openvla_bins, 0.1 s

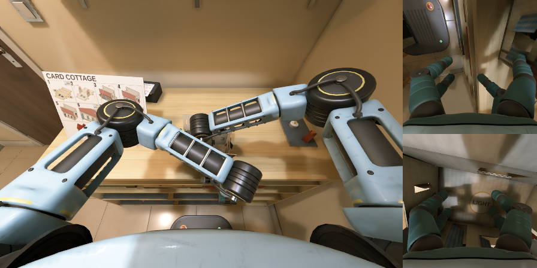R -4 74 605, -1 42 91, 100 -6 4, 75, tips 19 -46 132, 19 45 131, -19 45 131, -19 -45 131. L 92 183 493, 2 38 93, 10 -92 37, 98, tips 26 77 125, 19 -38 131, -19 -38 131, -19 23 131. Base. Head 0 54. Camera 553, 0 -59 -81

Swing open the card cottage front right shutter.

128 128 128 128 128 128 172 128 128 128 128 128 128 128 128 128 128 128 128 128 128 128 128 128 128 231 128 128 128 128 128 128 128 128 128 128 128 128 128 128 128 128 128
